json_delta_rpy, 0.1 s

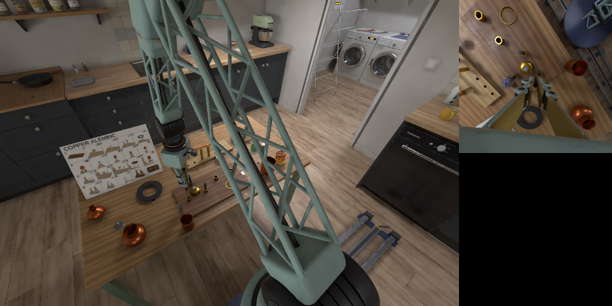R 666 27 156, 2 0 -100, -71 71 -1, 11. Base. Camera 49 165 898, 61 -40 -68, -54 -84 0

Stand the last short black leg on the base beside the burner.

{"arm": {"position": {"x": -3.5, "y": 0.9, "z": -8.8}, "grip": 0.04}}
